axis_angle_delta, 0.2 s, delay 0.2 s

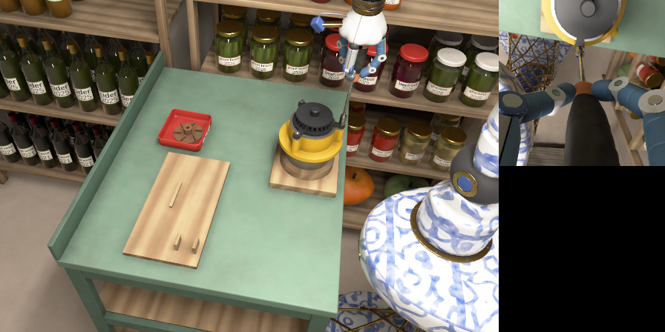R 296 -235 318, -3 -6 -100, -34 -94 7, 18, tips 0 -14 146, 16 9 145, -16 9 145. Base. Camera 386 595 879, 10 -67 -73, -98 -18 3

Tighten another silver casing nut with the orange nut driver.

position: 0.2 -0.2 -0.2; rotation: 0.00 -0.01 -1.00 56.8; gripper: 0.4; thumb: 0.0 0.5 -0.2; index: -2.7 -0.5 -1.5; middle: 2.7 -0.7 -1.6
base: 0.0 0.0 0.0
